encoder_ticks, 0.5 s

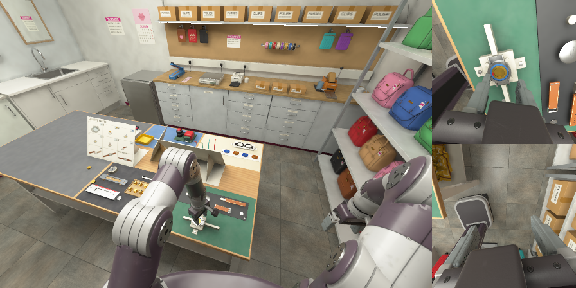R joints 43 16 20 106 0 37 -43, 322 -433 253, 0 0 -100, 0 -100 0, 94. L joints -12 44 28 96 -1 12 67, 414 113 60, 0 0 -100, 81 -59 0, 46. Torso joints 838. Base. Camera 27 5 875, 77 6 -64, 7 -100 0
2538,2229,2281,3258,2048,2473,1559,94,1910,2546,2369,3144,2040,2180,2805,46,838,0,0,2048

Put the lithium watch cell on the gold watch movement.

2537,2229,2281,3259,2048,2472,1559,94,1758,2636,2292,2992,2044,2319,2954,36,838,0,0,2048
